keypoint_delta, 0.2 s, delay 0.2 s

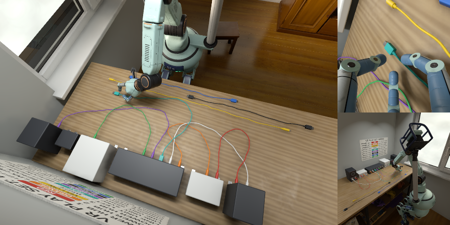R -295 823 505, -71 68 19, 66 74 -17, 29, tips 0 -23 146, 20 11 146, -20 11 146. Base. Camera 1649, -5 91 41, 100 6 0

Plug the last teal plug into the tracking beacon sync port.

R486500502497497502503503500t500500500i500500500m500499500
